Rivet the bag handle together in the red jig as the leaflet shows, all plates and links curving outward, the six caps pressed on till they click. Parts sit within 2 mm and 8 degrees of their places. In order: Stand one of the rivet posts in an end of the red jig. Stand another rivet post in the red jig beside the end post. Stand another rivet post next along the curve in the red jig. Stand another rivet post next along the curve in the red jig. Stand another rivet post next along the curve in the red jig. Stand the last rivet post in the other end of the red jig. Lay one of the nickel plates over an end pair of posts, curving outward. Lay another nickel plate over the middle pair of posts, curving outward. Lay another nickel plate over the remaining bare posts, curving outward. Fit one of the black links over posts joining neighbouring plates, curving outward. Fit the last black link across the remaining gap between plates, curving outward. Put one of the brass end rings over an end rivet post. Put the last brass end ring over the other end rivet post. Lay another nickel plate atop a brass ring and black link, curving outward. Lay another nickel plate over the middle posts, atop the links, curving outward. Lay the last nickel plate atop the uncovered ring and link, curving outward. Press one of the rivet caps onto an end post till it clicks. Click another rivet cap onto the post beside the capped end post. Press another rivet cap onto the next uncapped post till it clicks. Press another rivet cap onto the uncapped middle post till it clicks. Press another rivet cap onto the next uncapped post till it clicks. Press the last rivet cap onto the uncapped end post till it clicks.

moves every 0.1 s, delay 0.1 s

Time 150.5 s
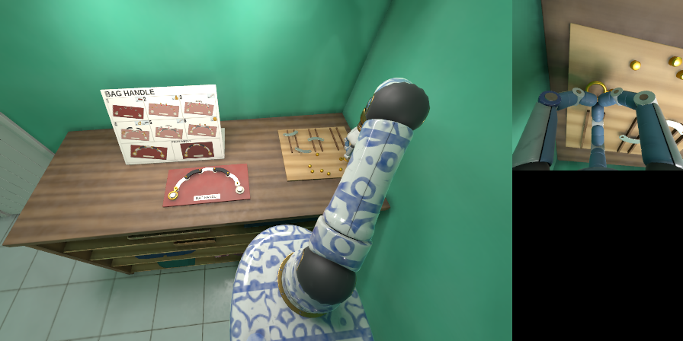C555 R601666385501600500402501521007t500488633i510506632m491506632e565561326 E494556

R501498501500493501500t500484501i514508500m485508500
R500500500500497500500t500485500i514508500m486508500
R500501500t500490500
hold
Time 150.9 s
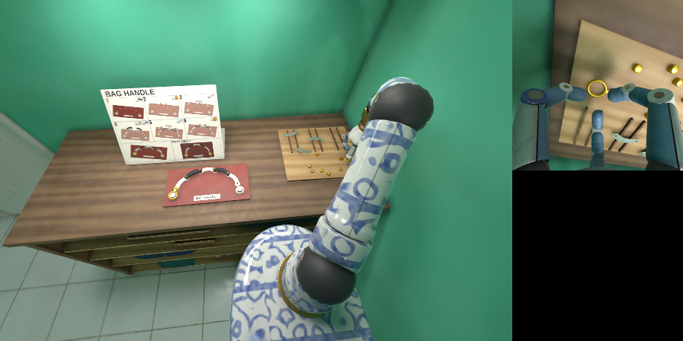C555 R601666385500600500401500514041t500471633i525514632m475514632e565561325 E494556

Ri502501501
hold
hold
R500503500
R500508499
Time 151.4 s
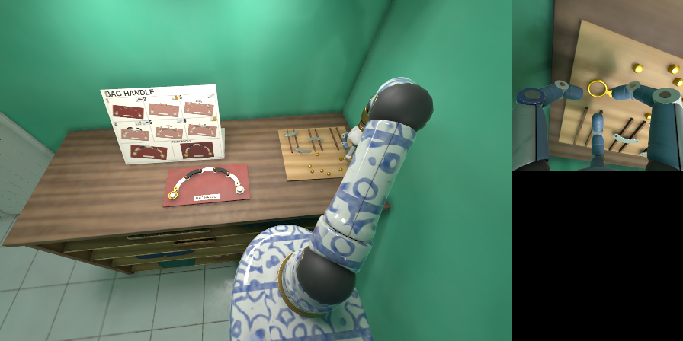C555 R601666385500600500401500515046t500469633i527515633m473515632e565561325 E494556

R500514499499499500500
R501518500
R501516500
R500511500i499499500m501499500
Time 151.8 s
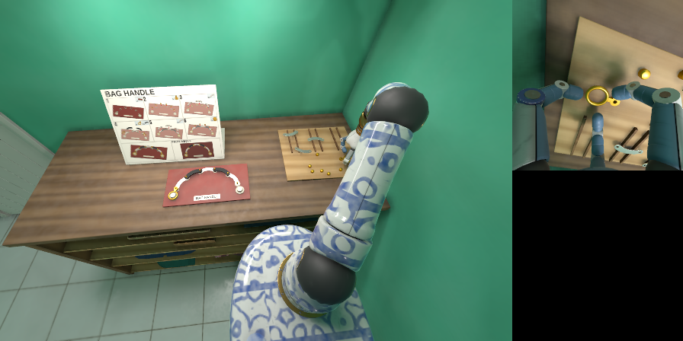C555 R601673385500600499401500514046t500469633i527515633m473515632e567565327 E494556

R499506499t500504500i495497500m504498500
R500503500
Rt500503500i495498500m504498500
Rt500505500i495498500m504498500
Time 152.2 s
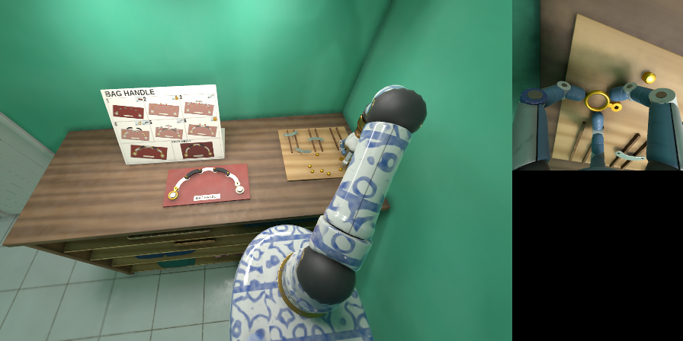C555 R601674385500600499401500514037t500472633i522513633m477514632e567566328 E494556

Ri496498500m504498500
Rt500504500i499500500m499500500
Rt500500499i498499499m502499499
Rt500502498i494497497m505497497
Rt500504497i491494495m510494495
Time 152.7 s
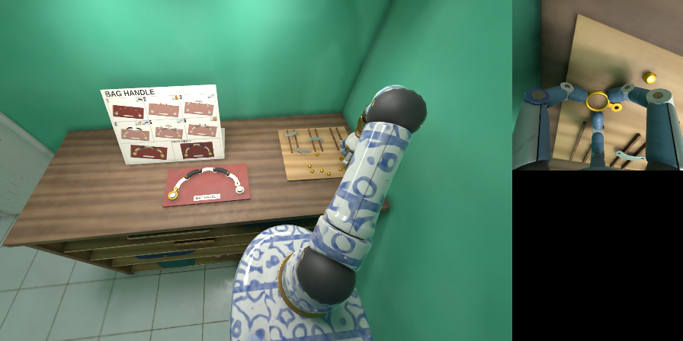C555 R601674385500600499401500514033t500475632i520512632m478513632e567566328 E494556

R500495500t500505497
R500488500
R499480500m507496496
R498474499500501500500
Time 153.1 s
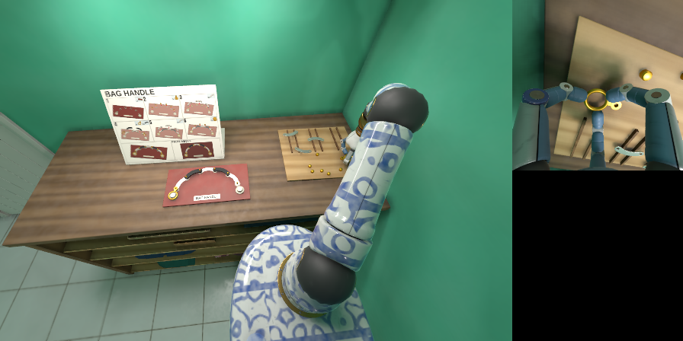C555 R601670385500600499401500514031t500475632i520510632m480512631e566563326 E494556

R489474496500505500500i492497495
R477477492500511500500
R464484488500515500500
R456490485500517500500
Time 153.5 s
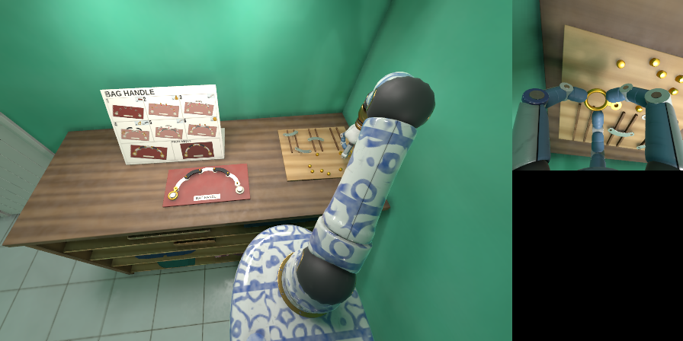C555 R592660382500600500404500528031t500475632i519510632m480512631e559554322 E494556

R450495484499518500500
R447498483499518501500
R446500482499518501500
R446500481499518500500
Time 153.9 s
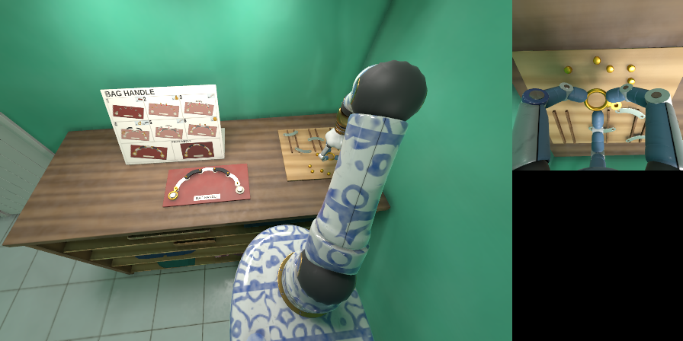C555 R569659375500600500415500552031t500475632i519510632m480512631e546546316 E494556

R446499482500518500500
R446499482500518501500
R446499481499518501500
R445500482499518501500
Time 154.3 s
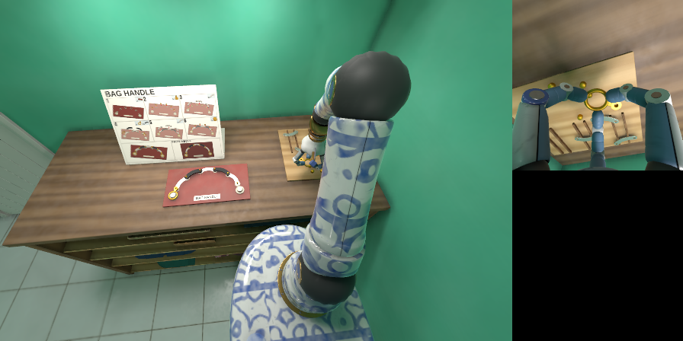C555 R546659367500600500432500573031t500475632i519510632m480512631e534540310 E494556

R445500482499518501500
R447500482500518500500
R447499482500518500500
R446499481500518501500e475497487
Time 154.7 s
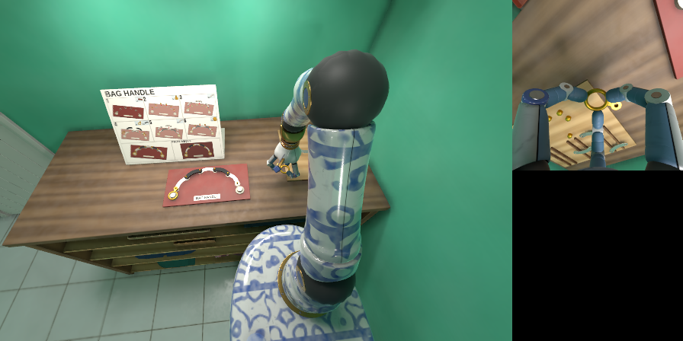C555 R522659359500600501454500589031t500475632i519510632m480512631e524538304 E494556

R446500482500519501500m506495496
R446500482499519501500
R448501482499518501500
R450502483500518500500
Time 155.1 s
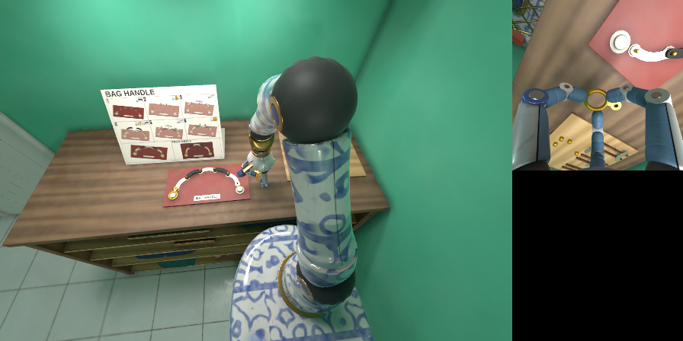C555 R499660352500600500480500598031t500475632i519511632m480512631e514538299 E494556

R458507486500514500500
R469514489500509501500
R483516494500505501500
R494513498
